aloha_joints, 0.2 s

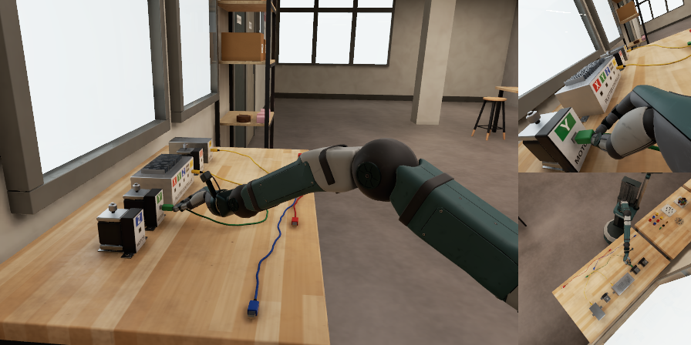R joints -29 57 63 -11 75, 788 444 45, 33 85 -42, 93 -36 0, 0, tips 16 40 123, 16 55 124, 6 44 71. Torso joints 476. Base. Camera -209 485 439, 93 -24 -29, -24 -97 1
[-0.506, 0.993, 1.103, -0.186, 1.302, 0.00, 0.016, 0.040, 0.123, 0.016, 0.055, 0.124, 0.006, 0.044, 0.071, 0.476, 0.000, 0.000, 0.000]

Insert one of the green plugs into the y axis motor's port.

[-0.518, 1.008, 1.075, -0.174, 1.303, 0.00, 0.021, 0.076, 0.102, 0.024, 0.020, 0.102, 0.006, 0.044, 0.069, 0.476, 0.000, 0.000, -0.001]
